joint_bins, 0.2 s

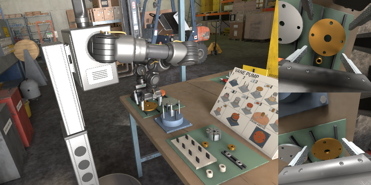R joints 80 11 -114 115 -56 -24 103, 370 -29 41, 3 24 -97, -99 11 0, 110. L joints 77 20 -109 115 -58 -20 83, 380 71 41, -3 -25 -97, -99 10 0, 110. Torso joints 835. Base. Camera -148 -1005 575, 39 85 -37, 89 -45 -11

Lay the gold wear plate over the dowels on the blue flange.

127 128 128 127 129 128 127 255 127 128 128 127 128 128 127 255 128 128 128 128
